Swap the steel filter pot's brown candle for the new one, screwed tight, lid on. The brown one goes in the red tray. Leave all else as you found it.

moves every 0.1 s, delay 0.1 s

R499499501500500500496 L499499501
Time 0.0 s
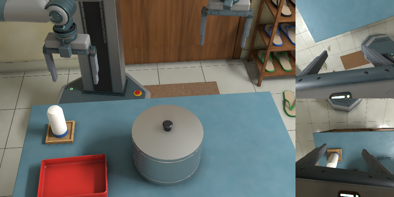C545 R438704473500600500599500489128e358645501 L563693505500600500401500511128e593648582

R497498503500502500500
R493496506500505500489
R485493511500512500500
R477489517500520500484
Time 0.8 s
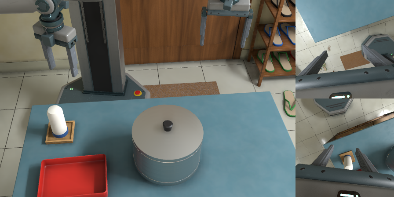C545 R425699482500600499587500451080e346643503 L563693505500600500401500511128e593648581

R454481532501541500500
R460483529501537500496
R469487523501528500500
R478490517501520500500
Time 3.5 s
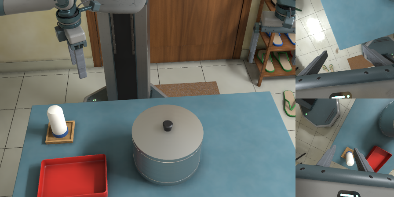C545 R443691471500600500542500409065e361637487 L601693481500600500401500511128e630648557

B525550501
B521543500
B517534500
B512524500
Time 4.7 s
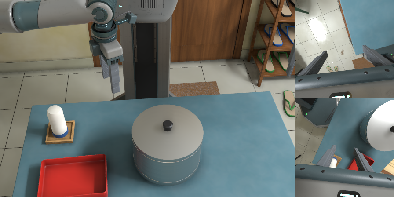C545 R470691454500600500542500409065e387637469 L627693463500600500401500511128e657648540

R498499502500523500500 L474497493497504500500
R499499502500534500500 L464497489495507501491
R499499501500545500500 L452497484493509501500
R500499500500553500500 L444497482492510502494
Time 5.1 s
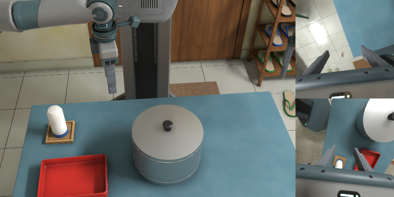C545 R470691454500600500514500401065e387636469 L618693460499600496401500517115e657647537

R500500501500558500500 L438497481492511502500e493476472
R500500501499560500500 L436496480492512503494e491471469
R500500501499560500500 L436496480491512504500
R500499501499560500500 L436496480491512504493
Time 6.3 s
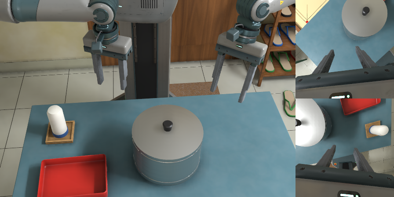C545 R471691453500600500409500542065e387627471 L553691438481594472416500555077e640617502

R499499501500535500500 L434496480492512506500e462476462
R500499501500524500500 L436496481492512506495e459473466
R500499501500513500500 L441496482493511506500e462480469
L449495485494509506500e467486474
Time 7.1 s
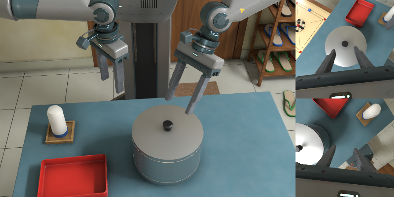C545 R471691453500600500436500577065e388624471 L519689427465587466430500572066e617602482

hold
hold
L500499501
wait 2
L499499502
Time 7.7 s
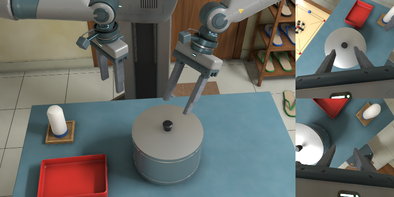C545 R471691453500600500436500576065e388624471 L518689427464587466431500572066e617603481

L499498503
hold
hold
hold
L498503499500500500494
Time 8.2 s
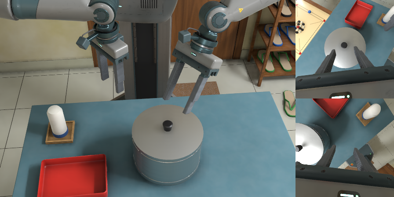C545 R471691453500600500436500576065e388624471 L518688427464587466431500572066e617602481

L496508496500500500484
L492516491
L489523488
L487528487
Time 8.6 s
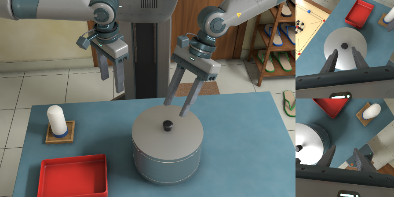C545 R471691453500600500436500576065e388624471 L516692425464587466431500572050e615603479

L487528489
L489522492
L492515495
L495509497
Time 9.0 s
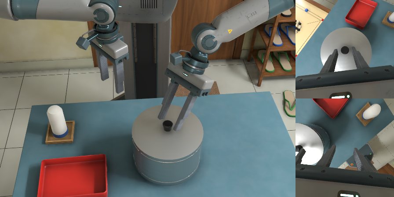C545 R471691453500600500436500576065e388624471 L512702421464587466431500572050e609607473

L497505499
Le499507496
hold
hold
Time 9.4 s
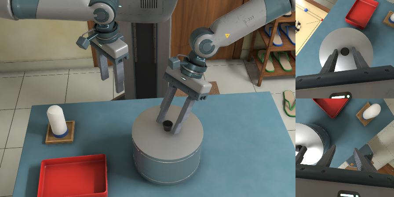C545 R471691453500600500435500576065e388624471 L511704420464587466431500572050e608609471

L499499501499500500460
L499499501499500500460
L499499501500500500464
hold
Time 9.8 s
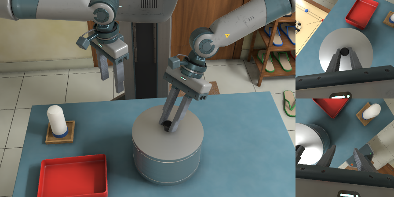C545 R471691453500600500436500576065e388624471 L511704420464586465431500572029e608609471

hold
L500494501
R500500500 L501487502
R503500498500502500500 L505474503
R508500495500504500500 L512466505
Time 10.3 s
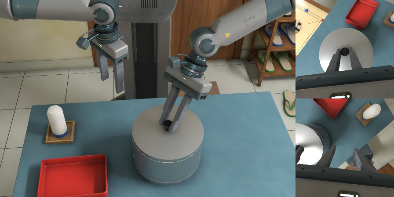C545 R471691453500600500436500576065e388624471 L512702420464587466431500572029e608608471

R518501488500508500500 L529470509
R527503481499512500500 L547481513
R537505472499517500500 L559491515e547505542
R545506467499520500500 L564496516e549510546
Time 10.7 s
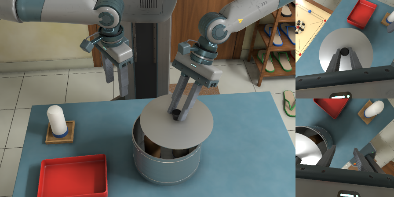C545 R476692449500600501442499582065e394624468 L520693422464587465431500572029e617605480

R548506464499522500500 L564498516e548518548
R548506463499523500500 L564499517
R548506463499523499500 L564499518
R547505463499523499500 L564499517
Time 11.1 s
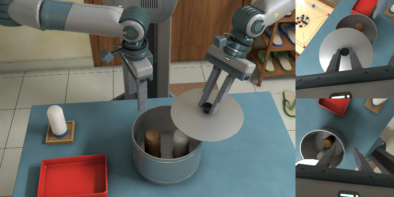C545 R492694437499600501465499593065e412625463 L543692428463586465431500572029e635610498

R543505467499521499500 L563502517
R537504471498518500500 L562508517
R527503479498513500500 L555522515
R518502486498509499500 L545537512
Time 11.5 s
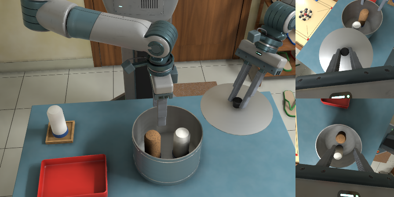C545 R506696426500600502487498599065e431628461 L563693432463586466431500572029e649625517

L529551508
R502500497 L515558505
L505558503
L502551502e498504490
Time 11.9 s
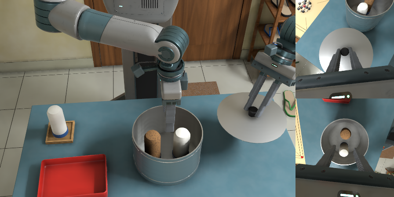C545 R512697421500600500497500600065e436628461 L578709436463586466431499572029e654638526

L501538502e497501489
L500524502e497498490
L499511502
hold
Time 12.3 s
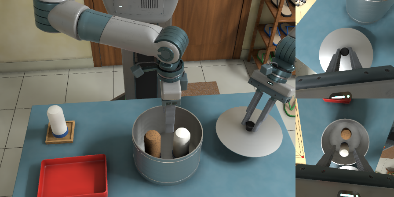C545 R512697421500600500497500600065e436628461 L578725436464587466431500572029e653639523

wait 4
L499498501
hold
hold
R495500501 L499498501
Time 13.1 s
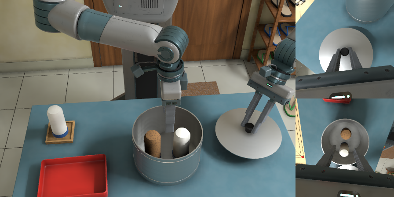C545 R512697421500600500497500600065e436628461 L578726436464587466431500572029e653638522

R488501501500501500500
R477505500500502500500
R469511499500503500500
R471522499500503500500
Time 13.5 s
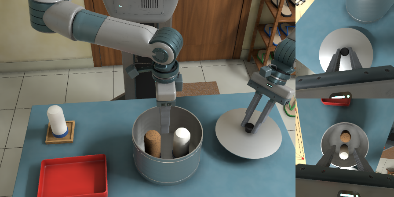C545 R508698421500600500499500600065e433628461 L578726436464587466431500572029e653638522

R479532500
R490539501 L499498501
R496540501
R499539501
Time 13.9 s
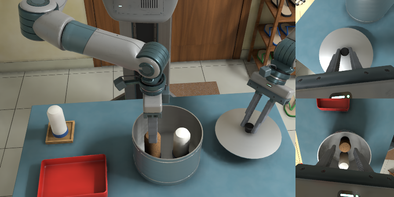C545 R501710420500600500501500600065e426634460 L578726436464587466431500572029e653638522

R498537501
R499530502
R499521501
R499512502
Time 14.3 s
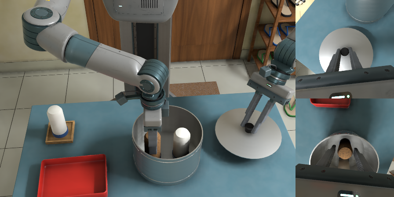C545 R501722420500600500501500600065e426642459 L578726436464587466431500572029e653638522

R499506501
hold
hold
hold
